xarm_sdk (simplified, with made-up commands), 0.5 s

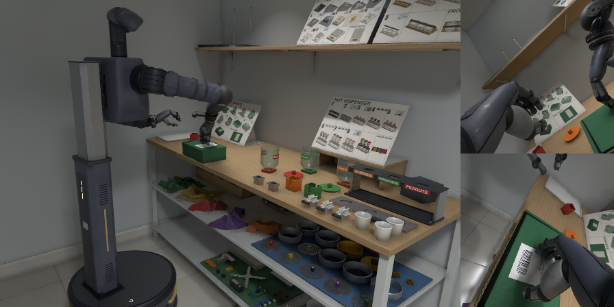R 566 -11 875, -3 -13 -99, 36 92 -13, 70, tips 15 4 124, 21 89 125, 4 89 125, -12 90 122, -28 92 108. L 526 191 972, 83 -16 -53, -51 17 -84, 18, tips 15 -30 124, 21 -63 125, 4 -63 125, -13 -64 121, -28 -66 109. Base. Camera -819 -1461 1354, 72 65 -26, 67 -74 2
right.set_servo_cartesian([565.7, -10.7, 875.1, -172.5, 1.1, 158.6])
right.set_gripper_position(616)
right.move_thumb(15.0, 4.5, 124.4)
right.move_index(21.4, 89.1, 125.1)
right.move_middle(3.6, 89.0, 124.6)
right.move_ring(-12.2, 89.6, 121.6)
right.move_little(-27.7, 91.9, 108.3)
left.set_servo_cartesian([525.6, 191.1, 972.5, -122.2, 3.7, -103.0])
left.set_gripper_position(161)
left.move_thumb(14.9, -30.0, 124.2)
left.move_index(21.1, -63.1, 125.2)
left.move_middle(3.9, -63.2, 125.0)
left.move_ring(-12.6, -64.0, 121.4)
left.move_little(-27.8, -65.8, 109.1)
base.move(0.0, 0.0, 0.0)

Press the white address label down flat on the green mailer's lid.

right.set_servo_cartesian([555.3, -11.9, 882.1, -171.9, 0.9, 158.6])
right.set_gripper_position(621)
right.move_thumb(15.1, 4.4, 124.4)
right.move_index(20.6, 89.9, 125.1)
right.move_middle(4.6, 89.1, 125.5)
right.move_ring(-12.2, 89.5, 121.6)
right.move_little(-27.6, 91.8, 108.7)
left.set_servo_cartesian([526.3, 191.1, 971.5, -122.3, 3.7, -103.0])
left.move_thumb(14.9, -30.7, 124.2)
left.move_middle(3.9, -63.3, 125.0)
left.move_ring(-12.4, -63.3, 121.0)
left.move_little(-27.9, -66.0, 109.1)
